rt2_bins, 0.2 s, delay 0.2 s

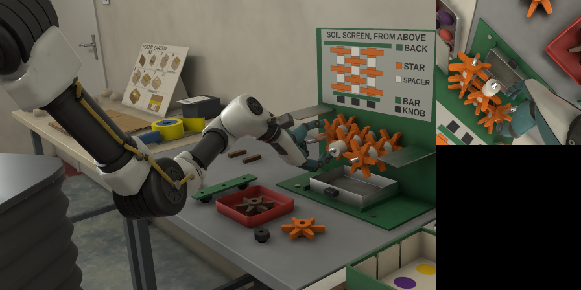R 608 -490 125, 80 -59 1, -9 -14 -99, 61, tips 15 8 124, 23 84 125, 6 85 125, -10 41 62, -22 40 58. Base. Camera -504 -651 480, 89 34 -30, 33 -94 -8

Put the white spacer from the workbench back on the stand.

0 115 153 126 156 124 116 94 128 128 128 128 128 128 128 128 128 128 128 129 128 128 128 128 128 128
